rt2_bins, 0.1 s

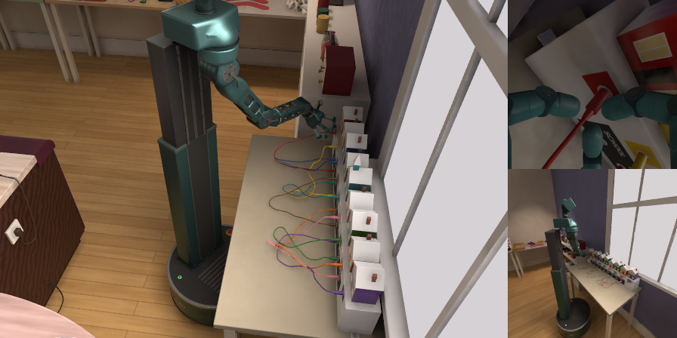R 233 583 126, 64 42 -64, 74 -55 38, 22, tips 0 -21 136, 16 9 135, -16 9 135. Base. Camera 940 -866 1309, -47 57 -67, 77 64 2

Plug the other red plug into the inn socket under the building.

0 127 128 130 128 128 128 184 128 129 128 128 128 128 128 128 128 128 128 128
